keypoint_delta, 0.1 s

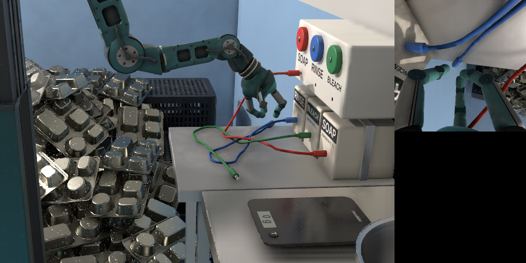R 202 465 1428, 26 85 46, -88 1 48, 17, tips 0 -33 152, 7 4 152, -8 5 153. Base. Camera 1414, 1 35 94, 100 -2 0

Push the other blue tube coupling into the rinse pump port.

R502509504497500501505500497t500500500i500500500m501499500 B500500500
